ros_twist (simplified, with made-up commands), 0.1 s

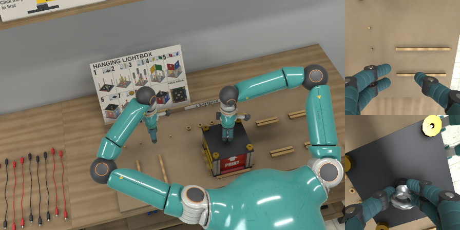R 398 13 176, 0 0 -100, -95 31 0, 15, tips 0 -19 146, 12 14 147, -12 14 147. L 456 304 205, 0 0 -100, -100 5 0, 34, tips 0 26 146, 12 -25 147, -12 -25 146. Base. Camera -558 350 1549, 63 -8 -77, -22 -97 -8

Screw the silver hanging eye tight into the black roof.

right_twist: {linear: {x: 0.000, y: -0.006, z: -0.003}, angular: {x: 0.01, y: 0.01, z: -2.09}}
right_gripper: {position: 0.000}
right_thumb: {thumb_x: 0.000, thumb_y: 0.000, thumb_z: 0.000}
right_index: {index_x: 0.000, index_y: 0.000, index_z: 0.000}
right_middle: {middle_x: 0.000, middle_y: 0.000, middle_z: 0.000}
left_twist: {linear: {x: 0.000, y: 0.000, z: 0.000}, angular: {x: 0.00, y: 0.00, z: 0.00}}
left_gripper: {position: 0.034}
left_thumb: {thumb_x: 0.000, thumb_y: 0.000, thumb_z: 0.000}
left_index: {index_x: 0.000, index_y: 0.000, index_z: 0.000}
left_middle: {middle_x: 0.000, middle_y: 0.000, middle_z: 0.000}
cmd_vel: {linear: {x: 0.000, y: 0.000}, angular: {z: 0.00}}
